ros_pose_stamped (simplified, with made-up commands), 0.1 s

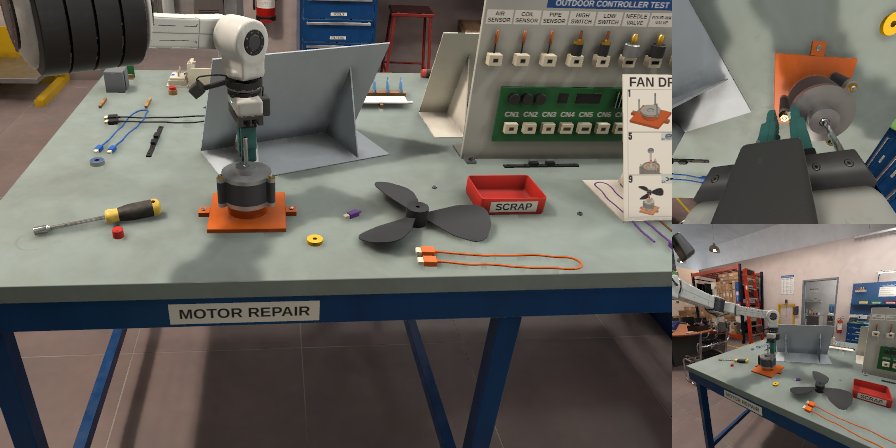R 867 -5 988, 0 -1 -100, -89 -45 0, 19. Base. Camera -205 -300 1479, 86 9 -51, 12 -99 4
pose: {position: {x: 0.8667, y: -0.0053, z: 0.9877}, orientation: {x: 0.851, y: -0.525, z: 0.002, w: 0.003}}
gripper: {position: 0.0191}
base: {forward: 0.0000, left: 0.0000, turn_left: 0.000}

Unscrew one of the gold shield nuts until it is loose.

pose: {position: {x: 0.8661, y: -0.0048, z: 0.9873}, orientation: {x: 0.860, y: -0.510, z: -0.002, w: -0.002}}
gripper: {position: 0.0001}
